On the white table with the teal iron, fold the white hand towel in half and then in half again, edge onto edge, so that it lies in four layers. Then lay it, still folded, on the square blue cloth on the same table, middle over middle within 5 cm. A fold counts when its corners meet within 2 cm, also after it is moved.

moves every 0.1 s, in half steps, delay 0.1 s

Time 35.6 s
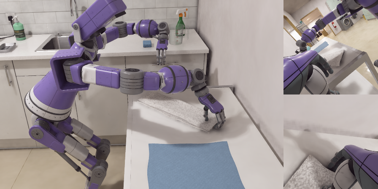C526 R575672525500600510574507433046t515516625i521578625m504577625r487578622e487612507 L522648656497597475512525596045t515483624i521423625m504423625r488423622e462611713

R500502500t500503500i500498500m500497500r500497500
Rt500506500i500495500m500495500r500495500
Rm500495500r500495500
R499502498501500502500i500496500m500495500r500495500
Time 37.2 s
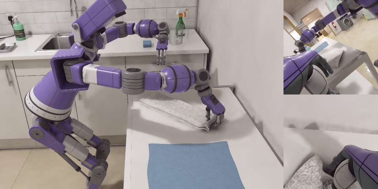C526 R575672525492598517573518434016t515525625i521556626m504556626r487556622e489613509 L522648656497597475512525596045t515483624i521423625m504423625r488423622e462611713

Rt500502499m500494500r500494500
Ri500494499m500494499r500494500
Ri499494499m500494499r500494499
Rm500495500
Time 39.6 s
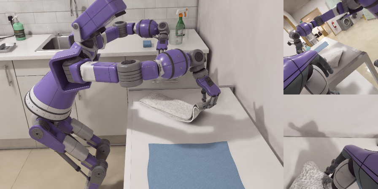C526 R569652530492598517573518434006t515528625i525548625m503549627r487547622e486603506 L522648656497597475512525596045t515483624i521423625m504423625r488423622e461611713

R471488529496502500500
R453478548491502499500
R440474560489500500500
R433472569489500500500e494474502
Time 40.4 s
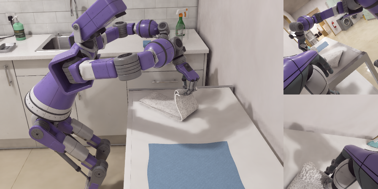C526 R547644552493600505573508432006t515528625i525548625m503549627r487547622e485595508 L522648656497597475512525596045t515483624i521423625m504423625r488423622e462611713

R433504569491500499500
R436512564492500501500e517486536
R438520565492500501500e518480542
R440526564492500501500e517472551
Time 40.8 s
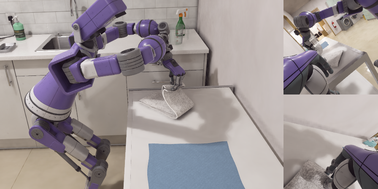C526 R534646565494600498573503432006t515528625i525549625m503549627r487547622e488592515 L522648655497597475512525596045t515483624i521423625m504423625r488423622e462611713

R441530561494500500500e515468557
R446532553494502500500e514474555
R457532542496502500500e515488550
R463534537
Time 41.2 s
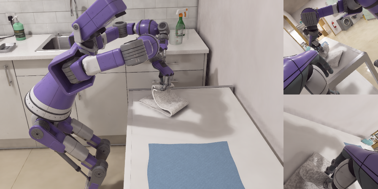C526 R523653576494600494572500431006t515528625i525549625m503550627r487547622e491588525 L522648656497597475512525596045t515483624i521423625m504423625r488423622e462611713

R470534532
R472536527
R474536526e511504530
R476536525e507492536
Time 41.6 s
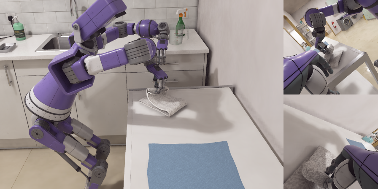C526 R517660582494600494572500431006t515528625i525549625m503550627r487547622e494590532 L522648655497597475512525596045t515483624i521423625m504423625r488423622e462611713

R481530521e505494533
R484526513
R489522509
R494514507
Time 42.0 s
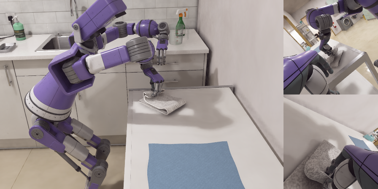C526 R513666586494600494572500431006t515528625i525548625m503549627r487547622e495590537 L522648655497597475512525596045t515483624i521423625m504423625r488423622e462611713

R497506503
hold
hold
R500502500r501500500
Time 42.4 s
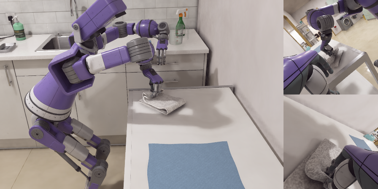C526 R513666586494600494572500431006t515528625i525548625m503549627r487547622e495590537 L522648655497597475512525596045t515483624i521423625m504423625r488423622e462611713

R499502503t501518495i496495498m501500498r500507501
R495502504t500502498i497513501m501512500r499517501
R493502505t500491499i497526501m501522499r499529502
R492502508t501488499i499525499m501524498r500520500
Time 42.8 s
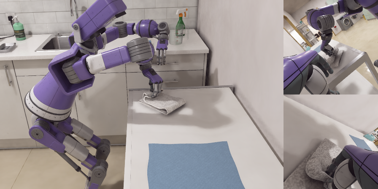C526 R512666587494600494572500431017t515527624i522559626m503560626r486563623e495590538 L522648656497597475512525596045t515483624i521423625m504423625r488423622e462611713

R489500511t501486500i498520498r502510499
R486500514t500494500i499508499r501505498
R482500518t500499500i499502500m500502500
R481500521
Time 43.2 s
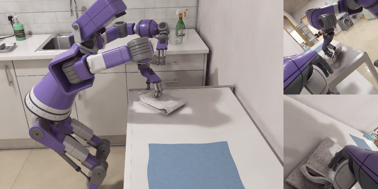C526 R509667590494600494572500431047t515516624i521578625m504577625r487576622e496591541 L522648656497597475512525596045t515483624i521423625m504423625r488423622e462611713

R477498523
R475498523
R474498526
R478498524
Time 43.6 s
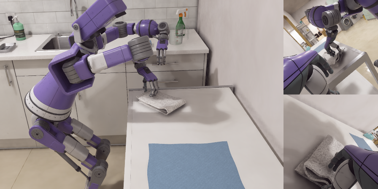C526 R504666595494600494572500431045t515517624i521577625m504577625r487577621e496591546 L522648656497597475512525596045t515483624i521423625m504423625r488423622e462611713

R479494522
R483486516
R488476512e494482511
R495466504e490474502
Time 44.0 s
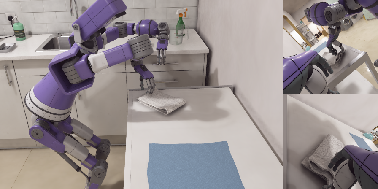C526 R501663598494600494572500431045t515517624i521577625m504577625r487577621e496589550 L522648655497597475512525596045t515483624i521423625m504423625r488423622e462611713

R502464499
R501476497
R502490499
hold
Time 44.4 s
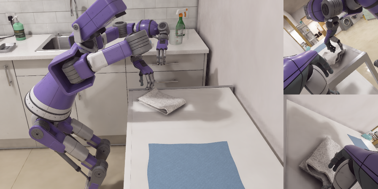C526 R501658598494600494572500431045t515517624i521577625m504577625r487577621e495586549 L522648655497597475512525596045t515483624i521423625m504423625r488423622e462611713

R500500500
R502498499500496500500t500497500i500503500m500503500r500503500
R507492497498484501500t500492500i500508500m500508500r500508500
R517486493498470501500
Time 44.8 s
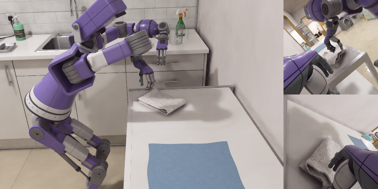C526 R502658598494600493575500434051t515514624i521580625m504580625r487580621e495586548 L522648656497597475512525596045t515483624i521423625m504423625r488423622e462611713

R525478487498450501500
R531474485498434501500
R527478487499426503500e482490421
R520486490500426504500e480496422
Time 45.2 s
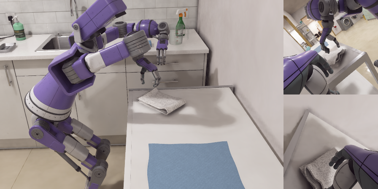C526 R507653595496599490596500471061t515509624i521585625m504585625r487585621e492583535 L522648655497597475512526596045t515483624i521423625m504423625r488423622e462611713

R514492492500426504500e479506420
R510496494500424504500e478516422
R508500494498424505500e478522422
R507500495500424504500e475526426
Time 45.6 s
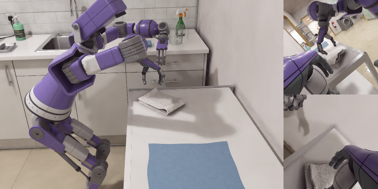C526 R510652594499599488597504524061t515509624i521585625m504585625r487585621e488586520 L522648655497597475512526596045t515483624i521423625m504423625r488423622e462611713

R504502494500424504500e473526429
R501504493500424504500
R500504494498424505500
R498504494496424506500
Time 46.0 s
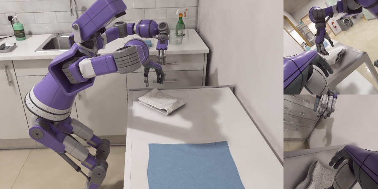C526 R510653593502599488570507571061t515509624i521585625m504585625r487585621e483592507 L522648656497597475512525596045t515483624i521423625m504423625r488423622e462611713

R496504495496424506500
R497504497495424509500
R497504497495426509500
R497504497494424507500e515524511
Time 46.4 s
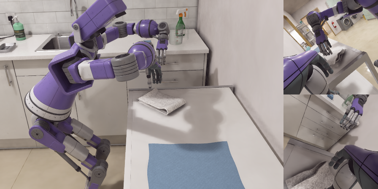C526 R509653592504599486524513596061t515509624i521585625m504585625r487585621e483597504 L522648655497597475512525596045t515483624i521423625m504423625r488423622e462611713

R496506495494424507500
R494506496494422507500
R492508497495424509500e526524530
R494506496496426506500e525518533
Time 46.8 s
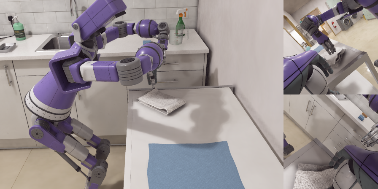C526 R508655591507599486470516594061t515509624i521585625m504585625r487585621e487602508 L522648655497597475512525596045t515483624i521423625m504423625r488423622e462611713

R494504496496430506500
R494504496496438506500
R495504498495454504500
R497504499496470502500e510498520
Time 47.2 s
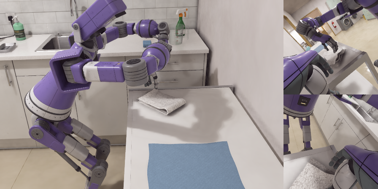C526 R507656590509599487433516572061t515509624i521585625m504585625r487585621e492606515 L522648656497597475512525596045t515483624i521423625m504423625r488423622e462611713

R499502498498486501500
hold
hold
hold
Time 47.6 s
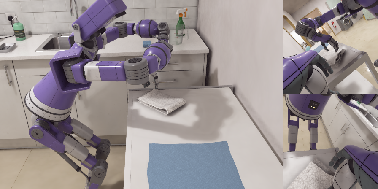C526 R507656590509599486428516568061t515509624i521585625m504585625r487585621e492605517 L522648655497597475512525596045t515483624i521423625m504423625r488423622e462611713

R493514509504502505500
R486528519510502509500
R485538521511500511500
R490536517508500510500
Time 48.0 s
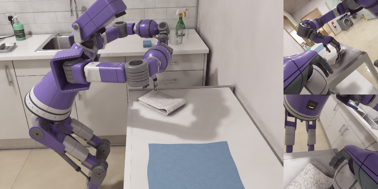C526 R505660593504600491428509569061t515509624i521585625m504585625r487585621e493609517 L522648655497597475512525596045t515483624i521423625m504423625r488423622e462611713

R493534509
R497532503
R498530501
R500526500502500499500e500508500
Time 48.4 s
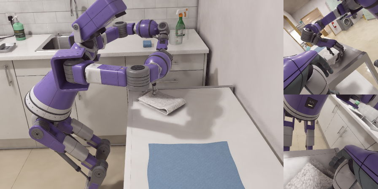C526 R504667595502600493428506569061t515509624i521585625m504585625r487585621e493614517 L522648655497597475512525596045t515483624i521423625m504423625r488423622e462611713

R500516500
hold
hold
hold
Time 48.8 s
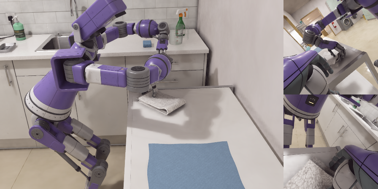C526 R504669595502600494428506569061t515509624i521585625m504585625r487585621e493614517 L522648656497597475512525596045t515483624i521423625m504423625r488423622e462611713

Rt500506500i500495500m500496500r500495500
Rt500507500m500495500
Ri500495500r500495500
R500500500497500499500t500505500i500495500m500495500r500495500
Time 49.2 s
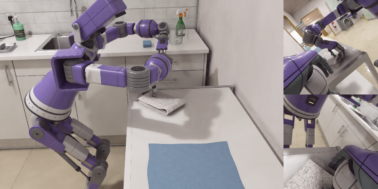C526 R504669595502600494428506569052t515513624i521580625m504581625r487580621e493614517 L522648655497597475512525596045t515483624i521423625m504423625r488423622e462611713

Rt500504500i500495500m500495500r500495500
R499500503497500499500t500504500i500495500r500495500
R498500501499500498500t500504500i500495500m500496500r500495500
R500500500499500498500t500504500i500495500m500496500r500495500
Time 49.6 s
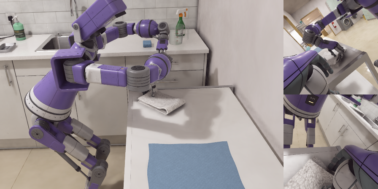C526 R504669595503600492428508569044t515516624i521574625m504575625r487575621e493614518 L522648655497597475512525596045t515483624i521423625m504423625r488423622e462611713

R500500500499500498500t500504500i500495500m500496500r500495500
R501502502497500497500t500505500i500495500m500496500r500495500
R498502501497500497500t500505500i500495500m500496500r500495500
R498500501497500497500t500505500i500495500m500496500r500495500
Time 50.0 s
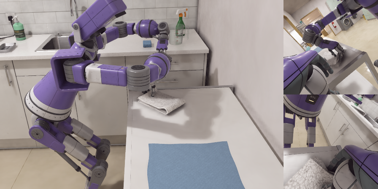C526 R504669595505599490428511569035t515519625i521569625m504570625r487568621e494613518 L522648656497597475512525596045t515483624i521423625m504423625r488423622e462611713

R500500500497500497500t500506500i500495500m500496500r500495500
R501500502496500495500t500506500i500495500m500496501r500495500
R499500503492500492500t500506500i500495500m500496501r500495500
R498500501491500489500t500507499i500495500m500495500r500495500
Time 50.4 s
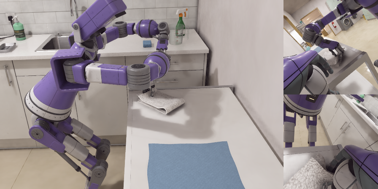C526 R504669595509599487429516569025t515524625i521563626m504566626r487562621e494611519 L522648655497597475512525596045t515483624i521423625m504423625r488423622e462611713

R496502502488500488500t500507500i500495500m500494500r500495500
R497502503485500485500t500506500i500494500m500494500r500495500
R497502503482500484500t500506500i500494500m500495500r500495500
R497504503484500483500t500507499i500493499m500494499r500495500
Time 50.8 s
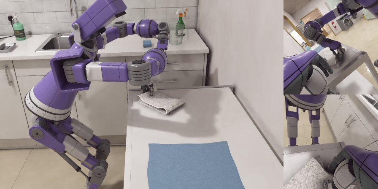C526 R504669595519595477431530566014t515529625i521557626m504559626r487556622e495608522 L522648656497597475512525596045t515483624i521423625m504423625r488423622e462611713

R498502501491500489500t500508499i500493499m500494499r500495500
R500502500496500495500t500508499i500493499m500494500r500495500
Rt500503499i500493499m500495500r500495500
Rm500494500r500495500
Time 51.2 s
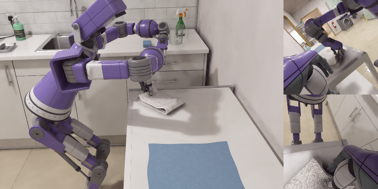C526 R504669595524593472433536565007t515531625i521554627m504554626r487550622e495606524 L522648655497597475512525596045t515483624i521423625m504423625r488423622e462611713

Ri500497499m500493499
Rt500509498i499495498m500498499
Rt501518496i499491497m501498498
Rt502526492i499488495m501496496
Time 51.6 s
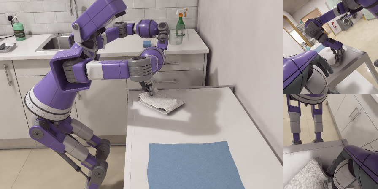C526 R504669595524593472433536565005t515530625i521550625m504550626r487547622e495606524 L522648656497597475512525596045t515483624i521423625m504423625r488423622e462611713

Rt502527491i499487495m501495497
R501492497t502526491i498486494m500494497e500488500
R504476494
R508464492
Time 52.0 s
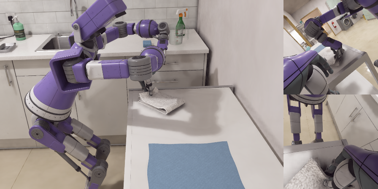C526 R504667594524593472433536565003t516532625i525550626m504550625r487547622e495604524 L522648656497597475512525596045t515483624i521423625m504423625r488423622e462611713

R511458491t501526491
R514458488m501494497
R514458488
R511470489
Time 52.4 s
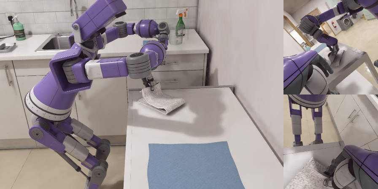C526 R507659592524593473433536565002t516533625i525550626m504550625r487547622e494601522 L522648656497597475512525596045t515483624i521423625m504423625r488423622e462611713

R505484496m500493497
R502496499
R500500500
hold
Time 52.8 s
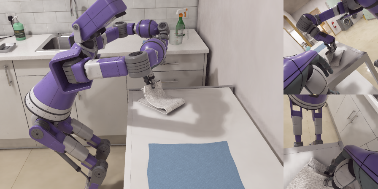C526 R507657591524593472433536565002t516533625i525550626m504550625r487547622e493600522 L522648656497597475512525596045t515483624i521423625m504423625r488423622e462611713

hold
R506486493503504501500
R512468488505506502500e491482489
R519446479508512503500
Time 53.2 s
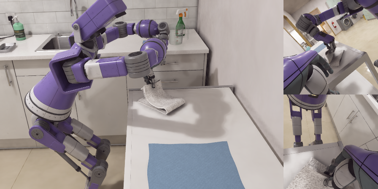C526 R508654590522594474434535567002t516533625i525550626m504550625r487547622e493599520 L522648656497597475512525596045t515483624i521423625m504423625r488423622e462611713

R524430475509514505500
R528418469511518506500
R532412467512520508500
R533408465512520508500e481474480
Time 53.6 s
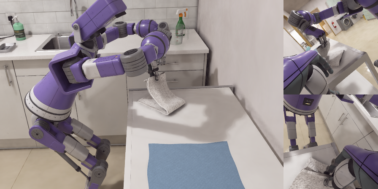C526 R514638584516596479442526577002t515533625i525550626m503550626r487547622e489595515 L522648656497597475512525596045t515483624i521423625m504423625r488423622e462611713

R533406465512520508500e481468486
R533408465511520506500
R532408463513522505500
R530416463514528503500
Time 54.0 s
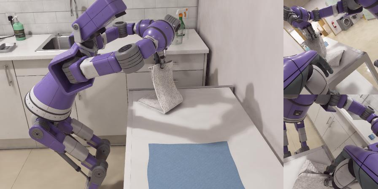C526 R520619577508599486452516586002t515533625i525550626m503550626r487547622e486589512 L522648656497597475512525596045t515483624i521423625m504423625r488423622e462611713

R527424467517536499500
R525430468519544499500e470480469
R524434468518546497500
R524432468518548497500
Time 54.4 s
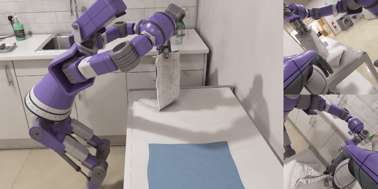C526 R525604571506600497479505598002t514533625i525550626m503551626r487548622e480586507 L522648656497597475512525596045t515483624i521423625m504423625r488423622e462611713

R524432470520546496500e478498474
R524434468520546496500
R524434468520548496500
R524436468517546495500e479496481
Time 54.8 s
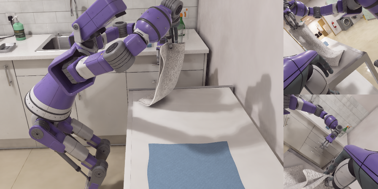C526 R530591565509599508513491599002t513534625i525550626m503551626r487548622e476584502 L522648655497597475512525596045t515483624i521423625m504423625r488423622e462611713

R525438468517546495500e482498484
R529444466518546497500e486500486
R530450463519548494500e484502483
R527462467514548492500e483506481
